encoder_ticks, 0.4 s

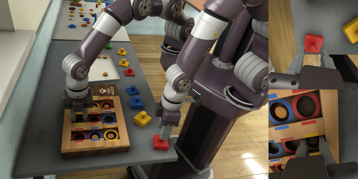R joints -12 51 19 64 0 46 -59, 551 -82 46, -1 0 -100, 95 -32 0, 28. L joints -16 10 37 119 0 15 -14, 318 116 78, 0 0 -100, -50 -87 0, 40. Torso joints 640. Base. Camera 701 445 603, -46 -65 -60, -86 50 12
1907,2627,2266,2779,2046,2571,1381,28,1867,2157,2463,3404,2047,2216,1890,40,640,0,0,2048

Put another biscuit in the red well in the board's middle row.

1908,2609,2265,2788,2046,2580,1380,28,1866,2156,2464,3405,2047,2216,1891,40,640,0,0,2048
